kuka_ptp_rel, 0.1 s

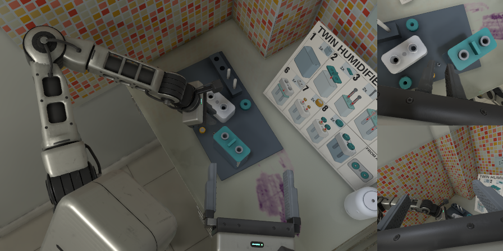R joints 79 12 -33 122 -118 71 41, 363 80 544, 40 91 -10, 89 -41 -17, 110. L joints -14 104 -3 124 -96 42 17, 405 336 147, 42 -18 -89, -38 -92 1, 20. Torso joints 471. Base. Camera 258 -7 1108, 8 34 -94, 93 -36 -5

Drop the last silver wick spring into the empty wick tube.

L: PTP_REL {A1 -5.62, A2 -1.22, A3 4.18, A4 -1.94, A5 2.14, A6 -0.28, A7 -6.92}
